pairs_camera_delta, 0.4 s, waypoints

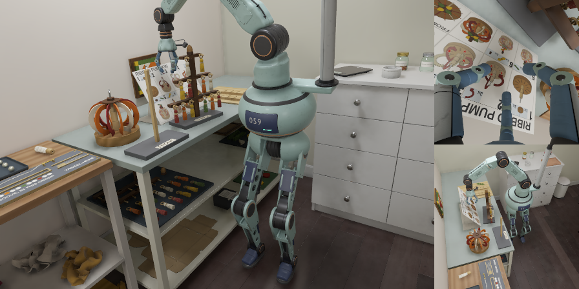R -238 -376 1604, 5 93 37, -55 34 -77, 58, tips 0 -37 146, 32 18 146, -32 18 146. Base. Camera 1283, -7 -91 -40

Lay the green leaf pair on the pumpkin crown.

position x=+112 y=-23 z=+103 rotation rx=+0.6 ry=+5.7 rz=+1.3 grip=+1 thumb thumb_x=+0 thumb_y=+1 thumb_z=+0 index index_x=+0 index_y=+0 index_z=+0 middle middle_x=+0 middle_y=+0 middle_z=+0 | base forward=+0 left=+0 turn_left=+0.0
